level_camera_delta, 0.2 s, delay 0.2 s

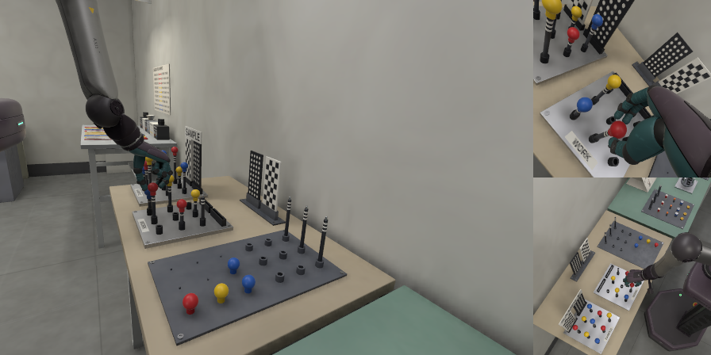R -307 256 734, 0 100 0, 61 0 79, 29, tips 16 25 124, 24 69 125, 7 69 124, -10 43 56, -22 41 51. Base. Camera 1208, 2 27 96, 100 -8 0

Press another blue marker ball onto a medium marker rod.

R515476488500500500509t499495500i499504500m500504501r500498507l501498507 B500500500
